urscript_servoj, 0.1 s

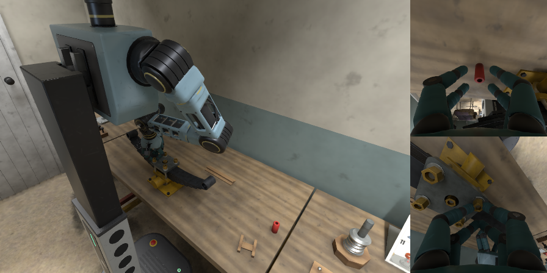R joints 33 15 -103 112 -164 84 154, 192 57 151, 19 17 -97, -66 75 0, 10, tips 17 -14 129, 19 13 130, -19 5 130, -19 -4 130. L joints 65 41 -125 94 -99 48 -24, 284 209 69, -29 -5 -96, 17 -99 0, 36, tips 19 26 131, 19 -26 131, -19 -26 131, -19 25 131. Torso joints 931. Base. Camera -245 -627 740, 64 56 -52, 66 -75 2
servoj([0.5779, 0.2537, -1.7994, 1.9621, -2.8628, 1.4620, 2.6828]) # right
rq_move(231) # right
set_thumb([0.017, -0.014, 0.129]) # right
set_index([0.019, 0.013, 0.130]) # right
set_middle([-0.019, 0.005, 0.130]) # right
set_ring([-0.019, -0.004, 0.130]) # right
servoj([1.1414, 0.7233, -2.1872, 1.6331, -1.7193, 0.8377, -0.4197]) # left
rq_move(173) # left
set_thumb([0.019, 0.026, 0.131]) # left
set_index([0.019, -0.026, 0.131]) # left
set_middle([-0.019, -0.026, 0.131]) # left
set_ring([-0.019, 0.025, 0.131]) # left
set_torso([0.931])
set_base([0.000, 0.000, 0.0000])

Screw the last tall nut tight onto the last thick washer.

servoj([0.5576, 0.2436, -1.7868, 1.9547, -2.8854, 1.4954, 2.7535]) # right
rq_move(255) # right
set_thumb([0.019, 0.009, 0.117]) # right
set_index([0.019, -0.024, 0.105]) # right
set_middle([-0.019, -0.031, 0.101]) # right
set_ring([-0.019, 0.032, 0.101]) # right
servoj([1.1409, 0.7228, -2.1870, 1.6319, -1.7186, 0.8375, -0.4206]) # left
set_ring([-0.019, 0.025, 0.130]) # left
set_base([0.000, 0.000, 0.0001])
